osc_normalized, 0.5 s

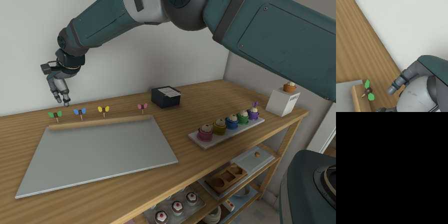R 824 -70 941, -1 0 -100, 99 -11 -1, 16, tips 16 25 124, 15 69 125, 7 44 74. Base. Camera 268 265 1213, 36 -81 -47, -90 -44 7

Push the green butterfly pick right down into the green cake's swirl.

[0.124, 0.099, -0.075, -0.003, -0.001, 0.039, 0.67, 0.000, 0.000, 0.000, 0.000, 0.000, 0.000, 0.000, 0.000, 0.000, 0.000, 0.000, 0.000]
